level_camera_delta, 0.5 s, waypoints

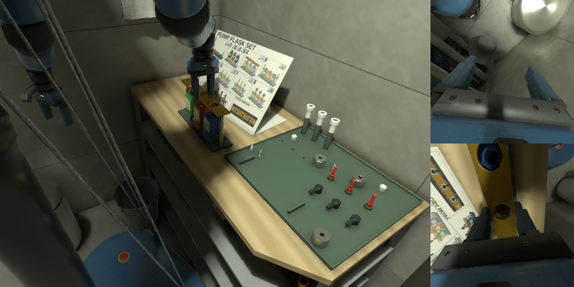R -33 422 836, 0 100 0, -88 0 -48, 45. L -579 547 842, 0 100 0, -92 0 40, 94. Base. Camera 1290, 2 61 79, 100 -2 0

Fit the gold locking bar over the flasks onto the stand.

R500513501500500500489 L500500500 B500500500
